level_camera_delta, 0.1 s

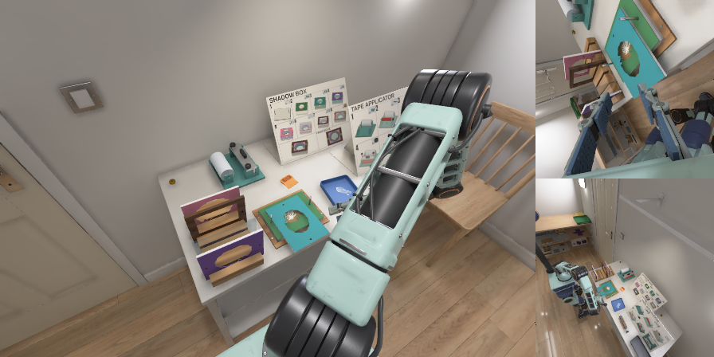R 223 625 454, -81 59 7, 59 81 3, 47. Base. Head -29 46. Camera 767, 0 72 70, 100 0 0

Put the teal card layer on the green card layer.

R476490525501483469508 B500500500
